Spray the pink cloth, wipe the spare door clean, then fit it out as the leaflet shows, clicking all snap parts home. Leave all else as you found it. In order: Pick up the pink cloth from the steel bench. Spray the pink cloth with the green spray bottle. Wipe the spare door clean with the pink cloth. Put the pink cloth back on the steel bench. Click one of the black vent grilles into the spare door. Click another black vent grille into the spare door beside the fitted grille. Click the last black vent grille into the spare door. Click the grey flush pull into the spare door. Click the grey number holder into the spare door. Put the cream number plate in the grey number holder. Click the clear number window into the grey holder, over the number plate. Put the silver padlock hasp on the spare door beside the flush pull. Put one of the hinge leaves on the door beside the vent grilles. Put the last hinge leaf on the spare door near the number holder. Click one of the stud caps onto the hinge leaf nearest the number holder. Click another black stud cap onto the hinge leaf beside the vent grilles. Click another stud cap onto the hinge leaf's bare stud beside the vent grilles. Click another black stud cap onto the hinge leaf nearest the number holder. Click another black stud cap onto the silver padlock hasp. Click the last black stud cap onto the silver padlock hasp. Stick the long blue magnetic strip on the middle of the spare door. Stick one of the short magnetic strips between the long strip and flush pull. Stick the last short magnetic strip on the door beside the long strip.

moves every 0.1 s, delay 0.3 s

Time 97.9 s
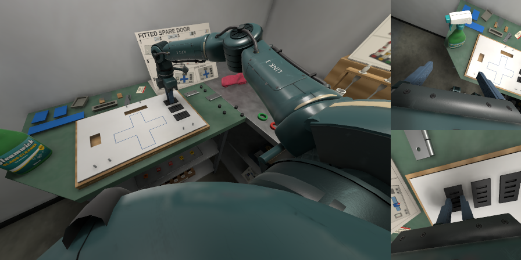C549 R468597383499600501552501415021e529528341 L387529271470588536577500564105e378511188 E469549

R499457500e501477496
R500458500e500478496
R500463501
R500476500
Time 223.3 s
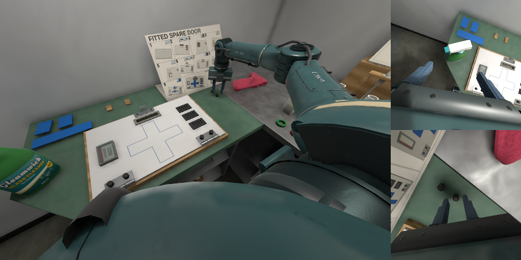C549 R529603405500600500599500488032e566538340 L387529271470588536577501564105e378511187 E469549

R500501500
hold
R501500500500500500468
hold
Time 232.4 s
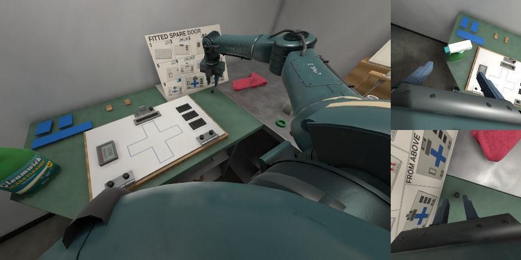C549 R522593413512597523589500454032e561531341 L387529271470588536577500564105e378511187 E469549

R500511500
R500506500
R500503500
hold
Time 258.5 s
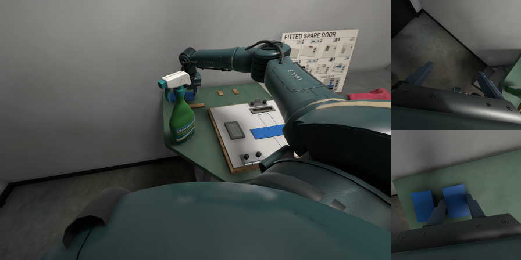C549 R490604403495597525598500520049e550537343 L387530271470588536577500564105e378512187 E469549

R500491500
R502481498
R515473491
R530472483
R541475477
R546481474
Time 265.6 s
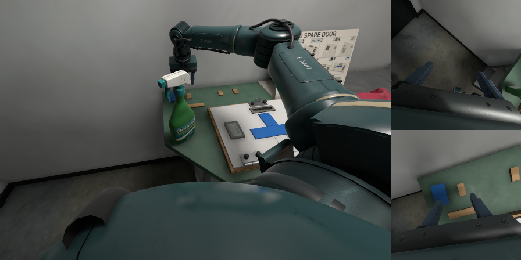C549 R483584398497597525599500512066e549527342 L387529271470588536577501564105e378511187 E469549

R497511501
R501505501
hold
hold
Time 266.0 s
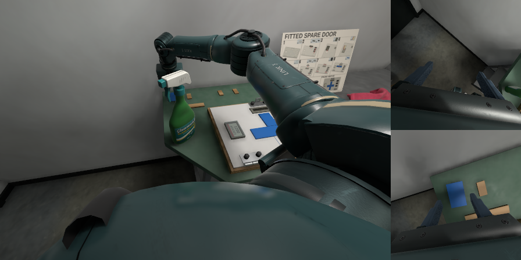C549 R471591398497597525599500511066e534531341 L387529271470588536577501564105e378511188 E469549

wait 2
R500513503
R499526506
R499527505
R500518502
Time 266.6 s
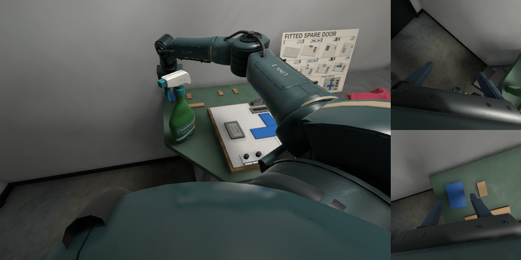C549 R471592399497597526599500512066e534533342 L387529271470588536577500564105e378511188 E469549

R501510500
R500507500
hold
hold
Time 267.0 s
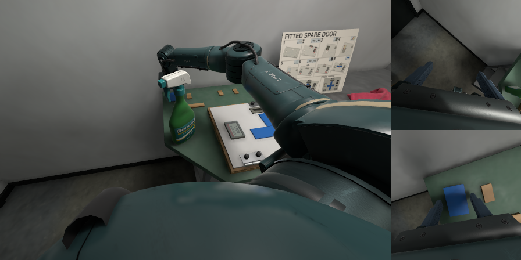C549 R471602400497597526599500512066e532538341 L387529271470588536577500564105e378511188 E469549

hold
R500499500500500500470
R500500500
hold
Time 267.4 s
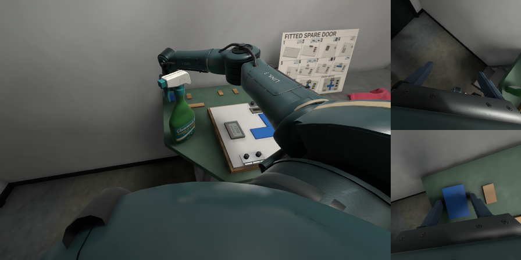C549 R471603400497597526599500512066e531538341 L387529271470588536577500564105e378511187 E469549

hold
hold
hold
hold
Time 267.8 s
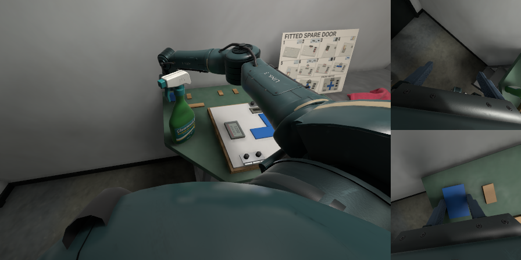C549 R471603400497597526599500512049e531538341 L387529271470588536577500564105e378511188 E469549

hold
R500491500
R501483499500502500500
R508478495500509500500
R517480490500516499500
R523484486500519500500
R525488483500519500500e526486502
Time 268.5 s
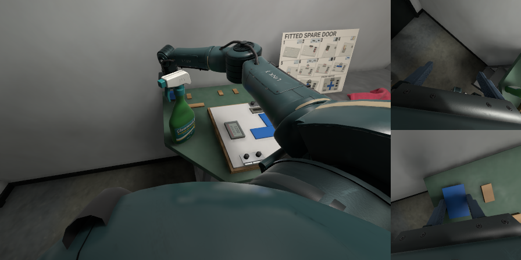C549 R471600400497597526599500511049e532536341 L387529271470588536577500564105e378511187 E469549

R527491483500520500500e525487501
R527492482499520500500e524490500
R527493482499520500500e523491499
R527493482500519499500e522491498
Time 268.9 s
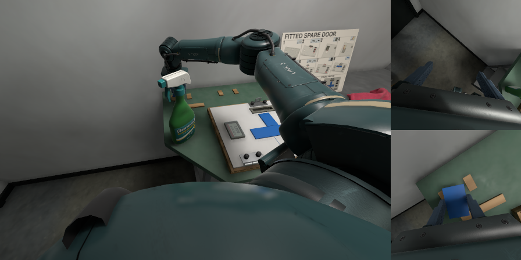C549 R481593394504596526598500482049e544529342 L387529271470588536577500564105e378511187 E469549

R526493482500520499500e522493497
R526494482500520500500
R527495482499520500500
R527495481499519500500
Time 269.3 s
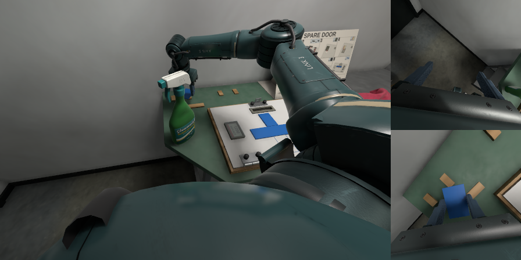C549 R491590387511597524591500458049e552526342 L387529271470588536577500564105e378511187 E469549

R526495481500519499500
R526496481500520499500
R526496481500520500500
R526496481500519500500
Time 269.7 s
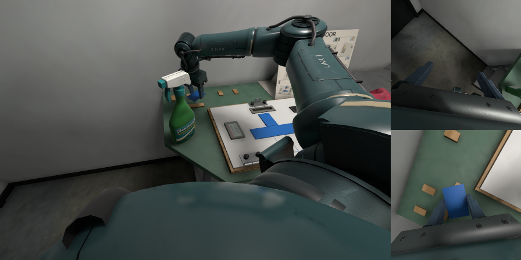C549 R502588379517597519574500433049e562525340 L387529271470588536577500564105e378511187 E469549

R527496481500519500500
R527496482499520500500
R526496481499520500500
R526496481500520499500
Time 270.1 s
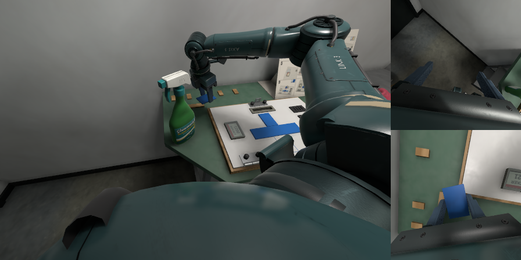C549 R515586370522597513549501413049e574525337 L387529271470588536577500564105e378511187 E469549

R526497481500520499500
R526497481500519500500
R526497481500519500500
R526498481500520500500
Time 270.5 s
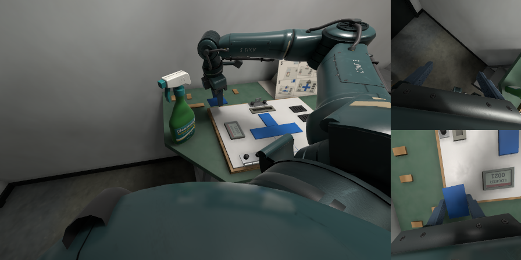C549 R525584363525597507525500403049e582526334 L387529271470588536577500564105e378511187 E469549

R526498481499520499500
R526498480499520499500
R525498480500519500500
R525498481500519500500
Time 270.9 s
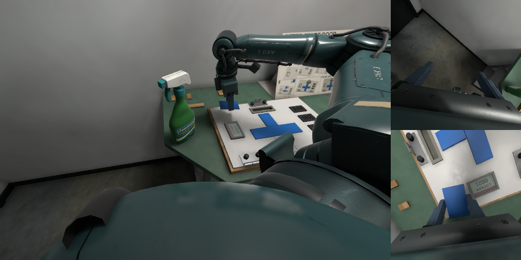C549 R536583355525597500497501400049e592528328 L387529271470588536577500564105e378511187 E469549

R525498481500520500500
R526499481499520499500
R526499481500519499500
R525499481500519500500
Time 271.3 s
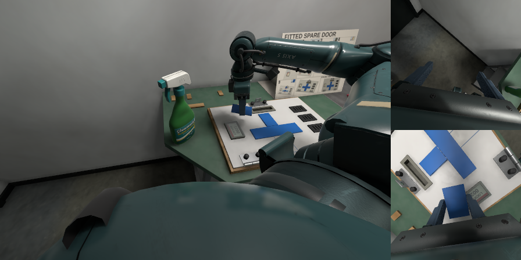C549 R549582346524597491465500406049e604533317 L387529271470588536577500564105e378511187 E469549

R525499481500520500500
R525500481499520500500
R525501481499519500500e515515470
R525501481500519499500e514514469
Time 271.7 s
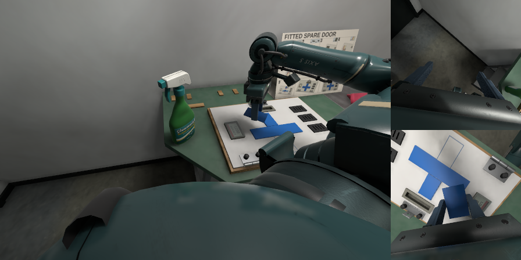C549 R558582339521597486442500418049e611536309 L387529271470588536577500564105e378511187 E469549

R524501481500519499500e513507468
R524502482500520500500e513501464
R525504482500520500500e511498463
R524505482500519500500e509493463
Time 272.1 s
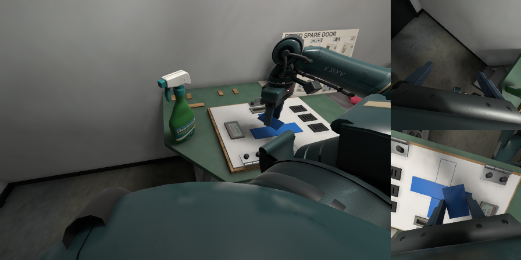C549 R570582330515597479419500441049e619542292 L387529271470588536577500564105e378511187 E469549

R522509483499519499500e508488465
R519513486500518499500e506483468
R512515492500511500500e503486480
R505513497500504500500e501491492
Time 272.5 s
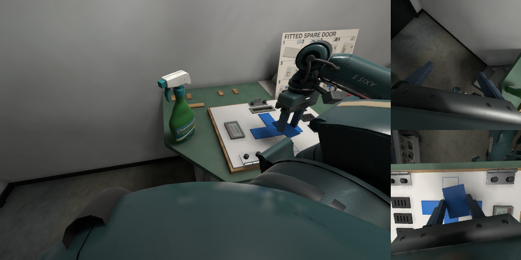C549 R581584323508597476406500467049e624540277 L387529271470588536577500564105e378511187 E469549

R500508500
R499503500
hold
hold
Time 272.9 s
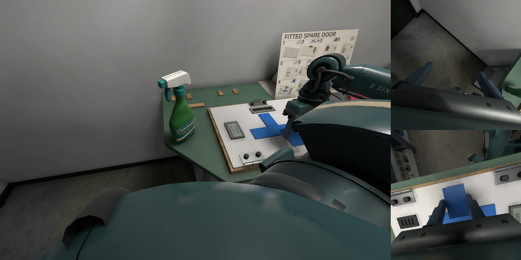C549 R585590320505596474402500481049e624536272 L387529271470588536577500564105e378511187 E469549

hold
R500506500501500500500e500493498
R499512499e500489499
R499515499501500500500
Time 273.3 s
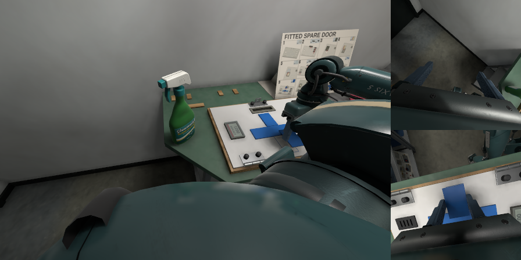C549 R585590320505596474402500480049e624536272 L387529271470588536577500564105e378511187 E469549

R499514500
R499512500501499501500
R500509500
R500506500
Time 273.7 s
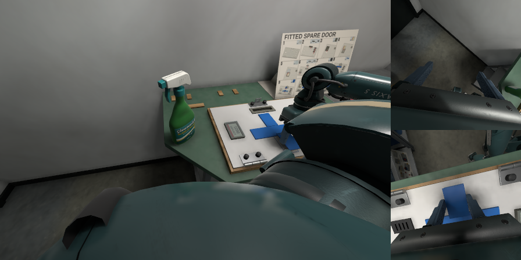C549 R584595319505597475402500481049e624533272 L387529271470588536577500564105e378511187 E469549

R500504500
hold
hold
hold
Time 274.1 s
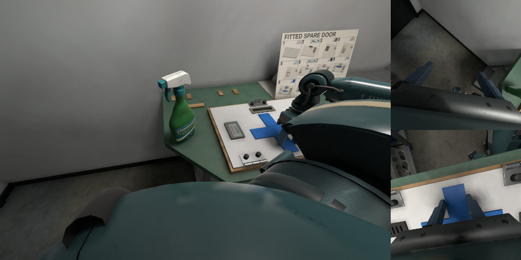C549 R584599319505597476402500480049e624533272 L387529271470588536577500564105e378511187 E469549

R500500500500500500511
hold
hold
hold
R500499500
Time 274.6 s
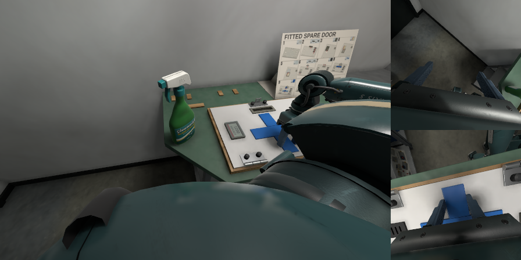C549 R584599319505597476402500480055e624533272 L387529271470588536577500564105e378511187 E469549

R500490500
R500478500
R500463500
R500452500e499486497
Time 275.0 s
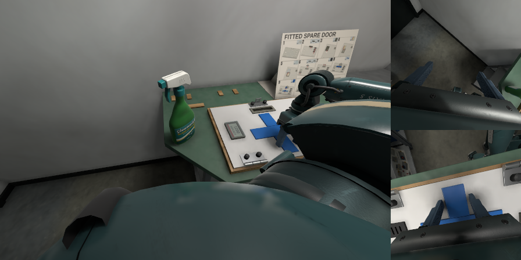C549 R584599319505597476402500480060e624533272 L387529271470588536577500564105e378511187 E469549

R500447500499501499500e498473499
R500446500e496469501
R500446500499500500500e494468500
R500447500e492466498
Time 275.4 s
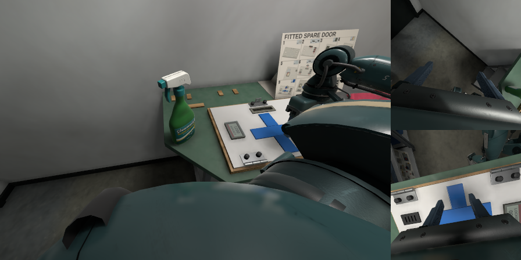C549 R584582319505597477402500480060e624530270 L387529271470588536577501564105e378511187 E469549

R500447500e489462498
R499447500499500500500e486458496
R500446500e481454493
R499450500e480459494
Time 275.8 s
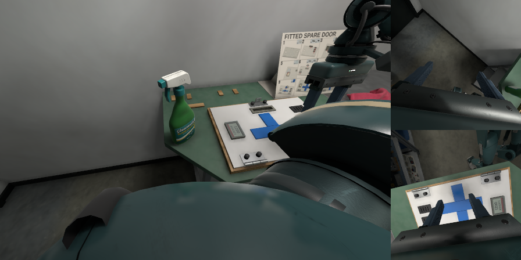C549 R585559319505597476402500480060e622516270 L387529271470588536577501564105e378511187 E469549

R499469500
R500488501
hold
hold
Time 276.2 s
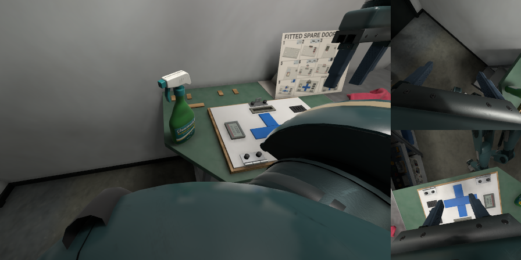C549 R584537319505597475402500480060e615499267 L387529271470588536577500564105e378511188 E469549

hold
hold
hold
hold
